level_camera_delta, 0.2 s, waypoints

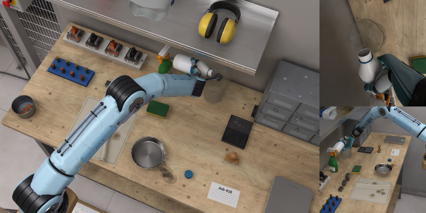R 159 1431 930, -11 19 97, 23 96 -17, 61, tips 15 9 124, 21 84 125, 4 87 125, -13 85 122, -27 77 109. Camera 1621, 0 89 45, 100 0 0

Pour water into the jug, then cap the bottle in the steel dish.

R501499499500499500486t504550485i499469494m501481497r500493500l500500500
